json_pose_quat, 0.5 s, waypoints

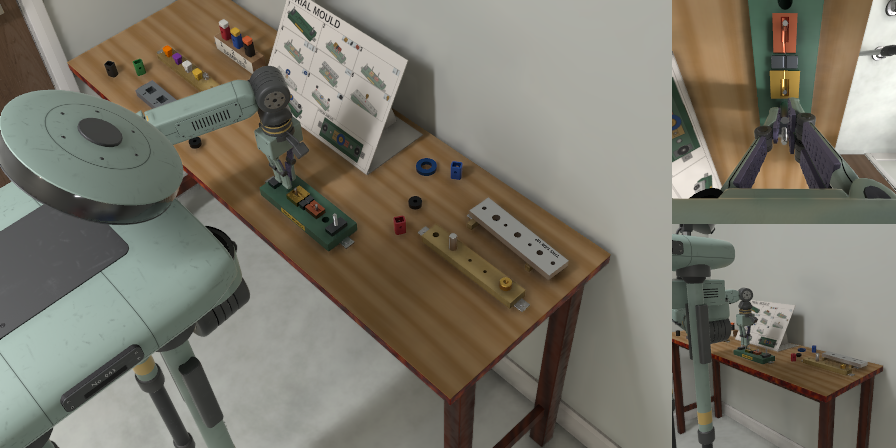R 579 247 71, 0 0 -100, -100 0 0, 9. Base. Camera -108 -880 1437, 37 53 -76, 75 -66 -9
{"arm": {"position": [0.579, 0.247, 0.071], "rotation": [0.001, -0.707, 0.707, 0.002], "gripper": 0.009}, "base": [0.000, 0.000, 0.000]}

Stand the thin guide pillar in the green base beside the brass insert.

{"arm": {"position": [0.579, 0.247, 0.055], "rotation": [-0.003, -0.707, 0.707, 0.002], "gripper": 0.000}}
